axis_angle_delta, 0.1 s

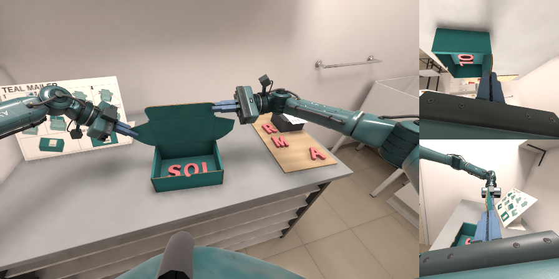R 539 -94 1109, -1 100 0, 89 0 45, 2. L 573 177 1013, 18 -66 -73, 97 1 24, 2. Base. Head -9 41. Camera 112 -12 1359, 74 -11 -66, -15 -99 0

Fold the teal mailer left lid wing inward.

right position: -1.2 -0.2 -1.0; rotation: 0.01 -1.00 0.03 18.3; gripper: 0.0
left position: -0.1 0.0 -0.1; rotation: 0.38 -0.93 0.05 0.3; gripper: 0.0
base: 0.0 0.0 0.0
